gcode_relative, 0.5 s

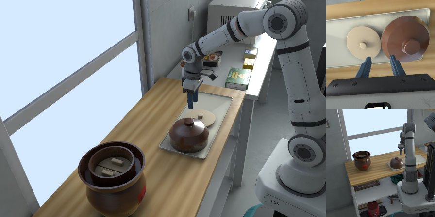R 7 -476 138, 0 0 -100, 98 20 0, 45. Base. Camera 897 75 819, -65 -52 -56, -60 80 -5

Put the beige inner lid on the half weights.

G91 G1 X-58.0 Y-1.8 Z-49.8
